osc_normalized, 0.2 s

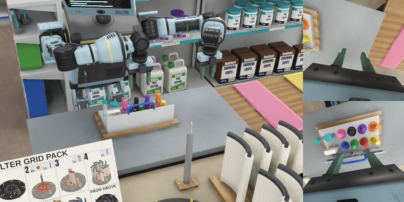R 438 76 203, 0 0 -100, -2 100 0, 70. L 413 429 170, 0 0 -100, -1 100 0, 45. Base. Camera 1914 -425 1142, -78 30 -55, 34 94 2

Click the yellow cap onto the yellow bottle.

[-0.001, -0.005, -0.004, 0.000, 0.009, -0.017, -0.27, 0.000, 0.000, 0.000, 0.000, 0.000, 0.000, 0.18, 0.000, 0.000, 0.000]
